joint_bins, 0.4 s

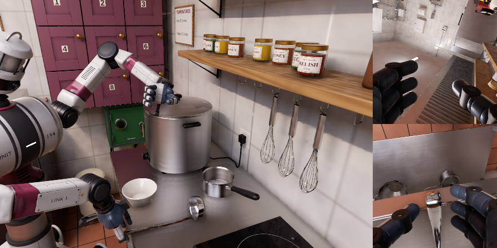R joints 105 21 65 102 -85 -48 -55, 512 21 26, 10 33 -94, -69 70 17, 39, tips 0 -28 145, 23 28 147, 0 28 147, -23 28 147. L joints 168 45 1 105 -118 59 -22, 552 232 432, 42 -91 6, 90 40 -19, 44, tips 0 32 145, 23 -30 146, 0 -30 146, -23 -30 146. Torso joints 227. Camera 955 -495 675, -36 86 -37, 92 39 0

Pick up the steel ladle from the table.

125 126 125 126 125 132 128 80 128 128 128 128 128 128 128 128 128 128 128 128 128 128 128 128 128 128 128 90 128 128 128 128 128 128 128 128 128 128 128 128 128
